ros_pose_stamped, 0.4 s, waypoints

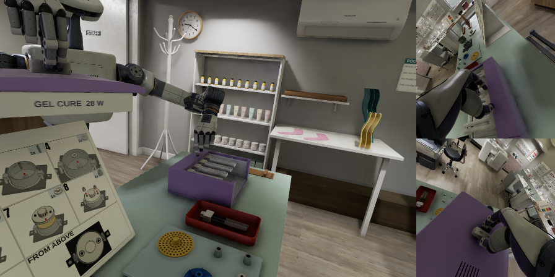R 584 -180 1191, 0 0 -100, 100 1 0, 12, tips 15 32 124, 23 58 125, 6 59 125, -10 43 56, -22 42 51. L 485 290 917, 1 0 -100, -55 83 0, 23, tips 15 -20 124, 15 -74 126, 7 -43 73, -10 -42 63, -22 -39 57. Base. Camera 1086 -281 1199, -68 69 -27, 69 72 9
right_pose: {position: {x: 0.5839, y: -0.1798, z: 1.1915}, orientation: {x: 0.703, y: 0.711, z: 0.000, w: 0.000}}
right_gripper: {position: 0.0122}
right_thumb: {thumb_x: 0.0152, thumb_y: 0.0315, thumb_z: 0.1242}
right_index: {index_x: 0.0228, index_y: 0.0584, index_z: 0.1253}
right_middle: {middle_x: 0.0063, middle_y: 0.0590, middle_z: 0.1248}
right_ring: {ring_x: -0.0104, ring_y: 0.0429, ring_z: 0.0557}
right_little: {little_x: -0.0221, little_y: 0.0421, little_z: 0.0507}
left_pose: {position: {x: 0.4854, y: 0.2902, z: 0.9169}, orientation: {x: -0.287, y: 0.958, z: 0.001, w: 0.004}}
left_gripper: {position: 0.0234}
left_thumb: {thumb_x: 0.0150, thumb_y: -0.0200, thumb_z: 0.1242}
left_index: {index_x: 0.0148, index_y: -0.0735, index_z: 0.1257}
left_middle: {middle_x: 0.0067, middle_y: -0.0435, middle_z: 0.0730}
left_ring: {ring_x: -0.0101, ring_y: -0.0421, ring_z: 0.0628}
left_little: {little_x: -0.0215, little_y: -0.0391, little_z: 0.0575}
base: {forward: 0.0000, left: 0.0000, turn_left: 0.000}

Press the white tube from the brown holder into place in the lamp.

right_pose: {position: {x: 0.5840, y: -0.1797, z: 1.1921}, orientation: {x: 0.707, y: 0.707, z: 0.000, w: 0.000}}
right_gripper: {position: 0.0002}
right_thumb: {thumb_x: 0.0190, thumb_y: 0.0588, thumb_z: 0.1130}
right_index: {index_x: 0.0202, index_y: 0.0406, index_z: 0.1174}
right_middle: {middle_x: 0.0056, middle_y: 0.0478, middle_z: 0.1197}
right_ring: {ring_x: -0.0106, ring_y: 0.0432, ring_z: 0.0556}
right_little: {little_x: -0.0217, little_y: 0.0421, little_z: 0.0506}
left_pose: {position: {x: 0.4812, y: 0.2873, z: 0.9179}, orientation: {x: -0.300, y: 0.954, z: 0.000, w: 0.003}}
left_gripper: {position: 0.0246}
left_thumb: {thumb_x: 0.0142, thumb_y: -0.0190, thumb_z: 0.1244}
left_index: {index_x: 0.0147, index_y: -0.0740, index_z: 0.1258}
left_middle: {middle_x: 0.0067, middle_y: -0.0432, middle_z: 0.0746}
left_ring: {ring_x: -0.0101, ring_y: -0.0411, ring_z: 0.0649}
left_little: {little_x: -0.0209, little_y: -0.0392, little_z: 0.0593}
base: {forward: 0.0002, left: -0.0005, turn_left: -0.001}
